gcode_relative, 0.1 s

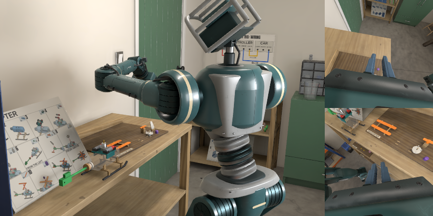R 379 -37 983, 15 69 -71, 98 -21 1, 12. L 607 -39 1092, 32 -64 -69, -89 -45 0, 19. Base. Camera -877 867 1423, 81 -53 -24, -54 -84 2

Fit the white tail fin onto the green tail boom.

T2 G91 G1 X0.1 Y0.1 Z-3.9
